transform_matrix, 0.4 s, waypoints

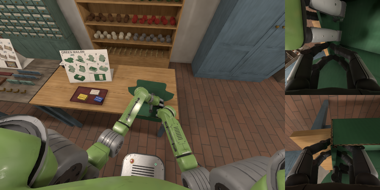R 465 -107 43, 42 -3 -91, 6 100 0, 3, tips 18 -7 144, 18 13 144, -18 12 144, -18 -7 144. L 519 -83 89, 22 -57 -79, 22 82 -53, 1, tips 18 -1 144, 18 -18 148, -18 -4 146, -18 8 146. Base. Camera 98 9 811, 56 7 -82, 12 -99 0
right matrix: -0.903 0.065 0.424 0.465 0.059 0.998 -0.026 -0.107 -0.425 0.002 -0.905 0.043; gripper: 0.003; thumb: 0.018 -0.007 0.144; index: 0.018 0.013 0.144; middle: -0.018 0.012 0.144; ring: -0.018 -0.007 0.144
left matrix: -0.951 0.219 0.220 0.519 0.058 0.821 -0.567 -0.083 -0.305 -0.527 -0.793 0.089; gripper: 0.001; thumb: 0.018 -0.001 0.144; index: 0.018 -0.018 0.148; middle: -0.018 -0.004 0.146; ring: -0.018 0.008 0.146
base: 0.000 0.000 0.000

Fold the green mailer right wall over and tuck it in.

right matrix: -0.905 0.064 0.422 0.465 0.060 0.998 -0.023 -0.106 -0.422 0.005 -0.907 0.044; gripper: 0.000; thumb: 0.018 -0.005 0.143; index: 0.018 0.014 0.144; middle: -0.018 0.006 0.141; ring: -0.018 0.001 0.140
left matrix: -0.950 0.217 0.225 0.517 0.067 0.844 -0.533 -0.080 -0.306 -0.491 -0.816 0.067; gripper: 0.000; thumb: 0.018 0.000 0.144; index: 0.018 0.002 0.143; middle: -0.018 0.004 0.142; ring: -0.018 0.002 0.142
